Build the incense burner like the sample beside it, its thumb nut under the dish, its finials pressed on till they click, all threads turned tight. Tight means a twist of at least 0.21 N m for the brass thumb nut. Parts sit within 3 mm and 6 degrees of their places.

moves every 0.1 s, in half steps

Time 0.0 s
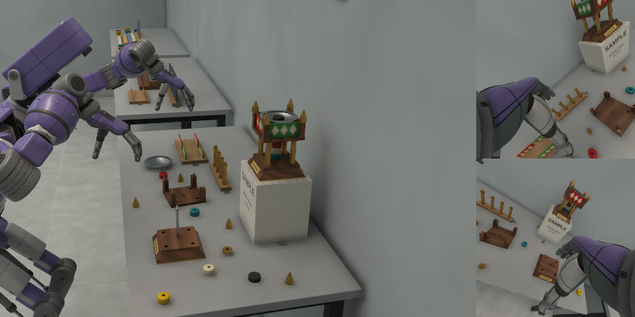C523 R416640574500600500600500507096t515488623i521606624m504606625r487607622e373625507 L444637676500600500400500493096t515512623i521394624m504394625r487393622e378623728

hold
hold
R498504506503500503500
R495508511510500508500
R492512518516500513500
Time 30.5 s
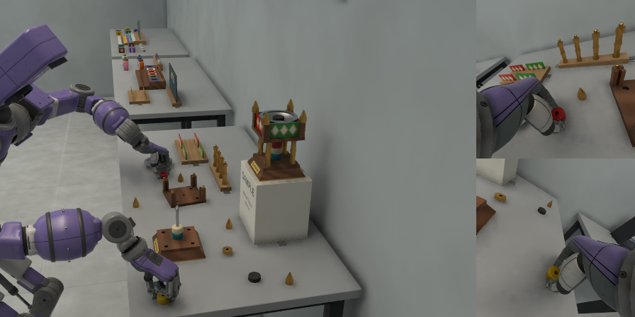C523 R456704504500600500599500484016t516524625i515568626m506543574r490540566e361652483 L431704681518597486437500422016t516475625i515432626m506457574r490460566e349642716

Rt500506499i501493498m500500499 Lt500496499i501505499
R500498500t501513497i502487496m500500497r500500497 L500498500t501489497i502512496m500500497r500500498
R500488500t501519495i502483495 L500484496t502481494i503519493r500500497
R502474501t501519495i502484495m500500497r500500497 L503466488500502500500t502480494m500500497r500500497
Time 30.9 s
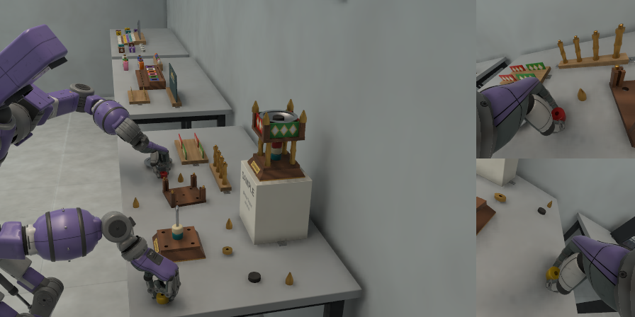C523 R456704504500600500599500484015t515525624i516566625m506543572r490540564e361652483 L431703681518597486437500422014t515474624i516434625m506457573r490460565e349641716

R500458500t501520495i502483495m500500497r500500497 L507450468500506500500t502480494i502518494m500500497r500500497
R499450502m500500497 L514438447500512500500m500500497r500500497e527496492
R499456502t502519495m500500497r500500497 L518436427500516500500m500500497r500500497
R500470500 L520440415500520500500m500500497r500499497
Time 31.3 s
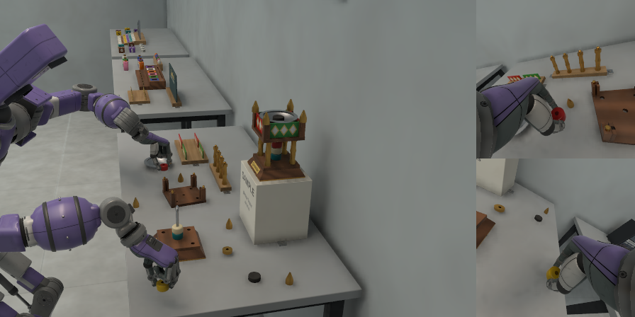C523 R456693504501600500599499484014t515526624i515566625m507544568r490541560e361648483 L433690670517597485431501427013t516474624i515434625m507457568r490460560e355641714

R501486498m500500497r500501497 L523448410499520502500
R500494500 L524452406500520500500m500500497r500499497
R500500500m500500497r500501498 L525456404500522500500e573506455
L525460404500522500500e570502453
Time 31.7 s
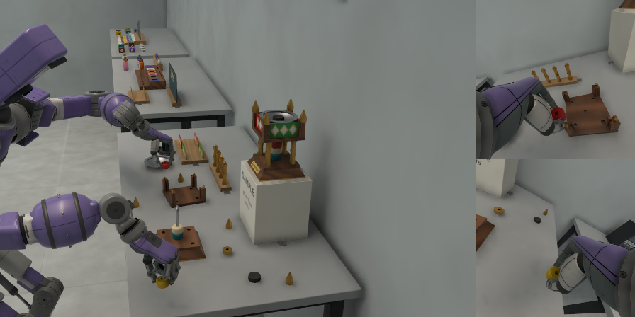C523 R456691504500600500599500484014t515526624i515566625m507544565r490542557e361647482 L438679650514597483421500439013t516474624i515434625m507457565r490458557e370644706

L524462402500522500500m500499498r500499499e571500445
Rm500501499r500501499 L524466402500522500500e569498440
L524468402500522500500
L525468400498522499500
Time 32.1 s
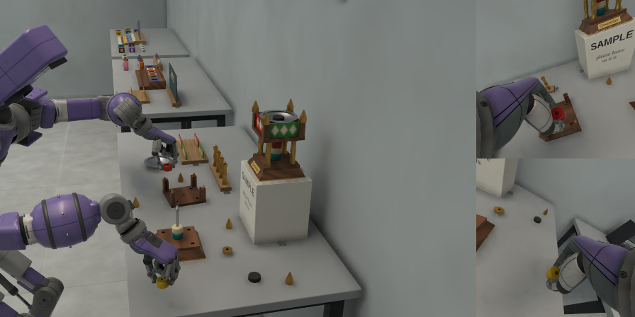C523 R456692504500600500599500484014t515526624i515566625m507544563r490543556e361648482 L443671628511598481412500453014t516474624i515434625m507456563r490457556e385644692

L525470400498524499500
L526474402500524500500
L527476401500522500500e544484427
L525478400498522499500e539482423
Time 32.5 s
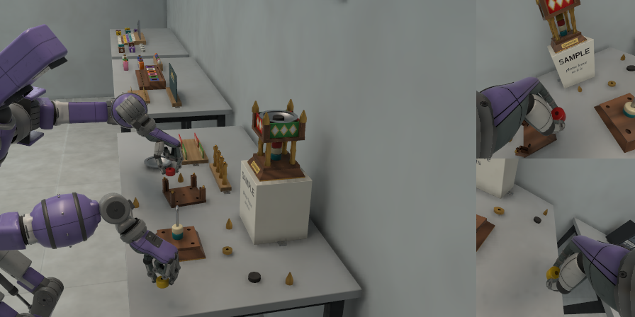C523 R456691504500600500599500484014t515526624i515566625m507545563r490543556e361647483 L449665606506598479405500469014t516474624i515434625m507456563r490457556e396641676

L526480398499522497500e534484423
L526484398498522499500e530484424
L525486400498522499500
L526492398501524498500
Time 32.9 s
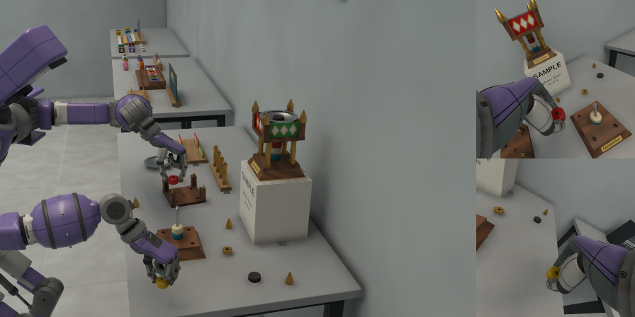C523 R456691504500600500599500484014t515526624i515566625m507545563r490543556e361648482 L454662583503597478401500486014t516474624i515434625m507456563r490457556e403638659

L524500402501522498500
L522510412498520499500
L515518443498514499500
L510522472
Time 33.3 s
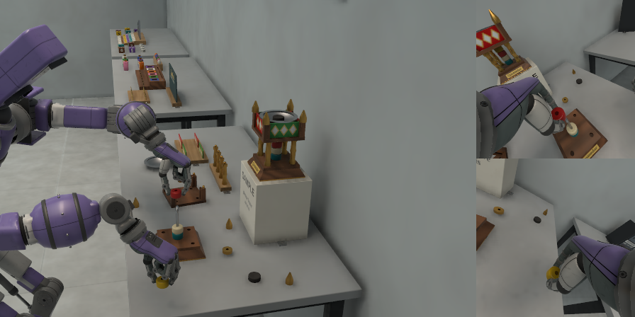C523 R456691504500600500599500484014t515526624i515566625m507545563r490543556e361648482 L458663565499598478400500501014t516474624i515434625m507456563r490457556e405638643

L505514489499502497500
hold
hold
hold
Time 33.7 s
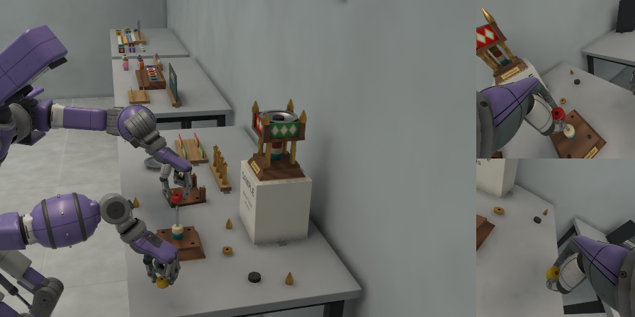C523 R456691504500600500599500484014t515526624i515566625m507545563r490543556e361648482 L459665564500598478400501502014t516474624i515434625m507456563r490457556e405639642

L500504500
L500508500498500499500
L500510500
L499510502499500497500t500480494m500499500r500499500
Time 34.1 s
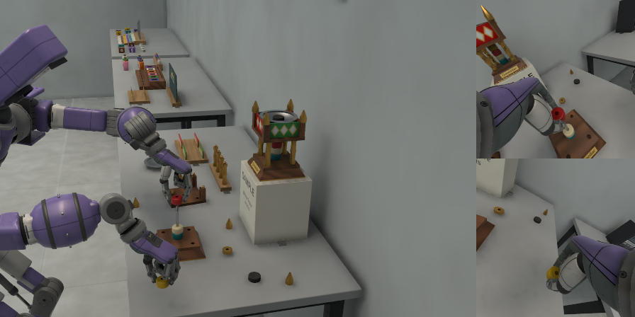C523 R456691504500600500599500484014t515526624i515566625m507545563r490543556e361648482 L459667564501597477400501502014t516474624i515434625m507456563r490457556e405640642

L497510501
L500510500498500499500
L500508500
L500510500
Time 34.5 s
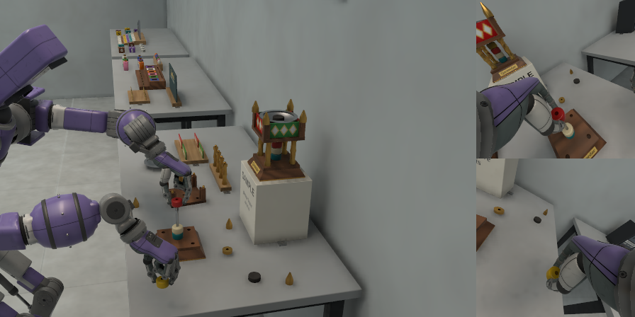C523 R456691504500600500599500484014t515526624i515566625m507545563r490543556e361648482 L459669564502597476400502502014t514473624i515434625m507455563r490456556e404642643

L500510500
L500510500e499498502
L500508500
hold
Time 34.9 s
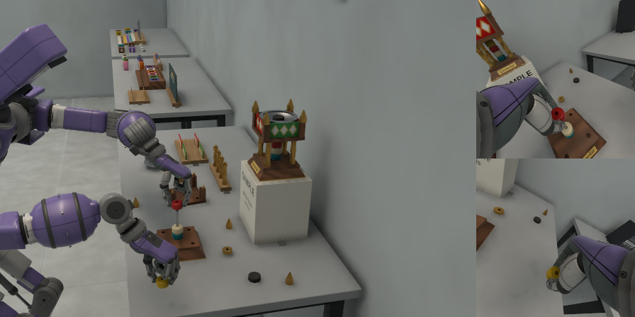C523 R456691504500600500599500484014t515526624i515566625m507545563r490543556e361647483 L459671564502597476400502502014t514473624i515434625m507455563r490456556e404642644

hold
hold
L500510500
L500524500
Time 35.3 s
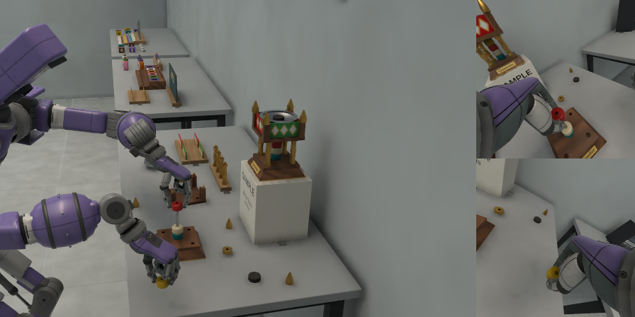C523 R456691504500600500599500484014t515526624i515566625m507545563r490543556e361647483 L459672564502597476400502502014t514473624i515434625m507455563r490456556e404642644

L500538500
L500548500t503480494
L500542500
L499536502
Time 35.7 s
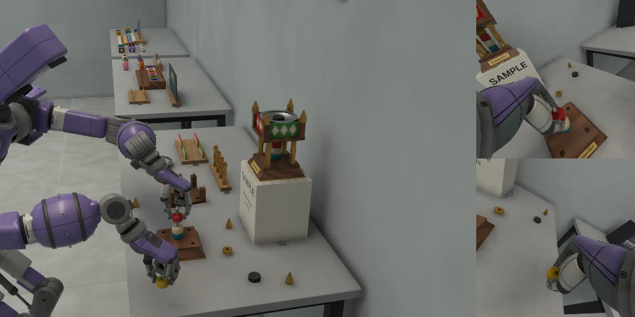C523 R456691504500600500599500484014t515526624i515566625m507545563r490543556e361647483 L459681564502597476400502502014t515473624i515434625m507455563r490456556e403648644

L500526500
L500520500
hold
hold
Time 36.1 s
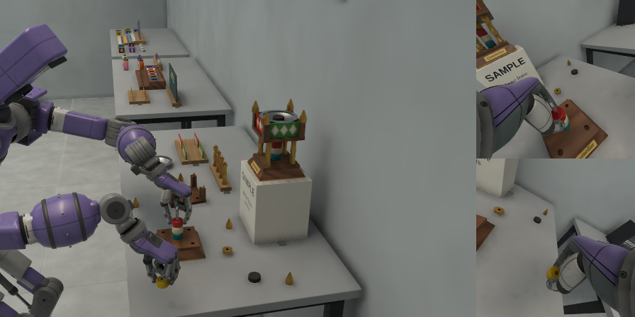C523 R456691504500600500599500484014t515526624i515566625m507545563r490543556e361647483 L459685564502597476400502502014t516473624i515434625m507455563r490456556e403650645

L500500500
hold
Lt500485496i502514496
Lt500495499i501505499
L500500500t500501500i500499500
Lt500501500i500499500
R499498502 Lt500502500i500499500
